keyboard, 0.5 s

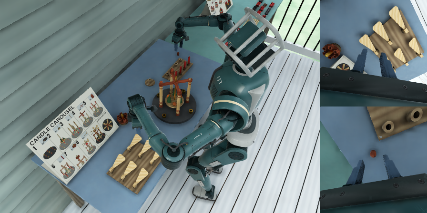R 137 1182 1498, 0 100 -1, -67 -1 -74, 46. L -109 1066 708, 0 100 0, 5 0 -100, 32. Base. Camera 1249, 0 78 62, 100 0 0

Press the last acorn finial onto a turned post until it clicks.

R> f8 w1
